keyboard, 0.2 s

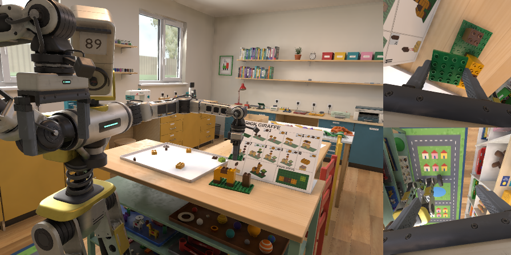R -238 131 459, 0 100 0, -33 0 -94, 110. L 227 383 1173, 0 100 0, -31 0 -95, 63. Base. Camera 514, 1 21 98, 100 -4 0

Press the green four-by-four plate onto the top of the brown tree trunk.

L> d23 f9 s36 e4 x10
